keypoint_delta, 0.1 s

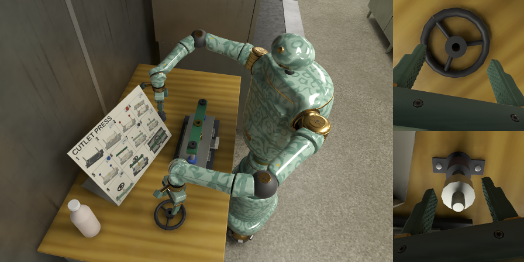R -171 1004 1047, 0 100 0, -11 0 99, 59. L -81 991 468, -21 97 -12, -48 0 87, 80. Base. Camera 2051, 2 76 65, 100 -3 0

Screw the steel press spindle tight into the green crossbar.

R499501500497499540505499460 L500500500 B500500500
